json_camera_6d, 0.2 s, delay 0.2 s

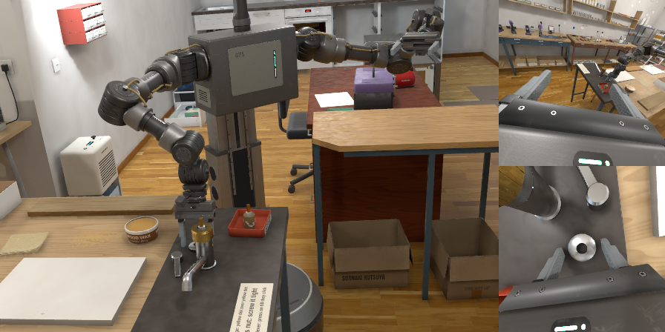R -152 223 1577, 4 100 7, -99 3 14, 70. L 517 -366 1728, -53 50 -68, -82 -11 56, 110. Base. Camera 800, -8 -92 -37
{"right": {"position": [-0.152, 0.223, 1.577], "rotation": [-0.143, 0.074, -0.987, -0.989, 0.027, 0.145], "gripper": 0.070}, "left": {"position": [0.517, -0.366, 1.728], "rotation": [-0.202, -0.858, -0.473, -0.821, -0.115, 0.559], "gripper": 0.110}, "base": [0.000, 0.000, 0.000]}

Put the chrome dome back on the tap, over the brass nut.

{"right": {"position": [-0.153, 0.223, 1.577], "rotation": [-0.142, 0.078, -0.987, -0.989, 0.027, 0.144], "gripper": 0.030}, "left": {"position": [0.517, -0.366, 1.728], "rotation": [-0.203, -0.858, -0.473, -0.821, -0.115, 0.560], "gripper": 0.110}, "base": [0.000, 0.000, 0.000]}
